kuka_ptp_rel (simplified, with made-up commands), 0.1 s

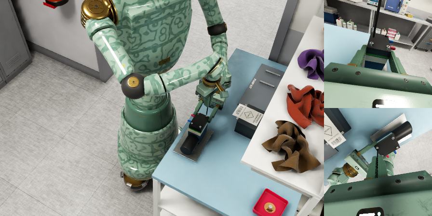R joints 71 8 -76 89 110 -123 -69, 430 14 208, 0 1 -100, 13 -99 -1, 3. L joints 7 24 -37 94 110 -32 103, 414 14 100, 45 -87 -19, -89 -45 -1, 56. Torso joints 432. Base. Camera 1084 -664 1296, -52 36 -77, 56 83 1

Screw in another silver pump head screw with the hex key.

R: PTP_REL {A1 -0.92, A2 -0.10, A3 1.13, A4 0.40, A5 -0.35, A6 -1.50, A7 -11.24}
R: GRIP(0.0)
L: PTP_REL {A1 0.00, A2 0.00, A3 -0.04, A4 0.04, A5 -0.09, A6 0.05, A7 0.05}
L: GRIP(45.4)
